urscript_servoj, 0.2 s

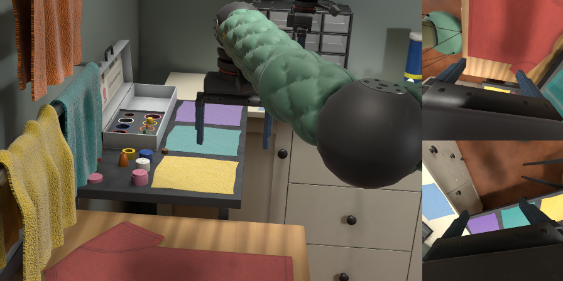R joints 21 115 -30 128 106 -69 26, 481 -574 238, 1 3 -100, 4 100 3, 110. L joints 99 50 -93 124 98 -90 -16, 620 160 252, 0 0 -100, 100 0 0, 110. Torso joints 676. Base. Camera 562 1331 708, 8 -93 -37, -99 -10 4
servoj([0.3744, 2.0073, -0.5272, 2.2308, 1.8529, -1.2075, 0.4565]) # right
rq_move(0) # right
servoj([1.7359, 0.8724, -1.6168, 2.1697, 1.7018, -1.5749, -0.2763]) # left
rq_move(0) # left
set_torso([0.676])
set_base([0.000, 0.000, 0.0000])

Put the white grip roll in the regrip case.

servoj([0.4141, 1.9843, -0.5683, 2.2185, 1.8476, -1.2009, 0.4718]) # right
